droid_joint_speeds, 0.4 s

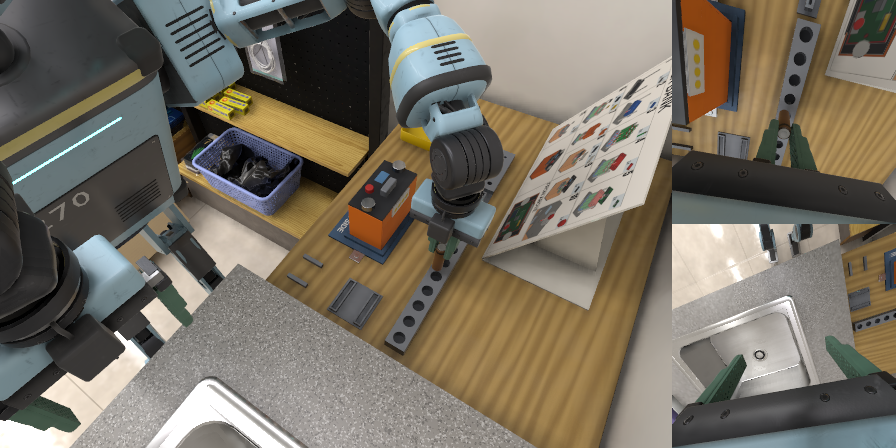R joints 136 26 -85 93 -67 103 -109, 461 -101 328, 0 0 -100, 0 100 0, 110. L joints -42 139 45 86 113 -65 -51, 558 326 97, 0 0 -100, 99 11 0, 17. Torso joints 441. Base. Camera 701 -58 692, -42 42 -80, 76 65 -6

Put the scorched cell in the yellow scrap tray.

[0.00, 0.00, 0.00, 0.00, 0.00, 0.00, 0.00, 0.00, 0.40, -0.54, -0.17, 0.36, -0.15, -0.19, -0.15, 0.93, 0.000, 0.000, 0.000, 0.000]
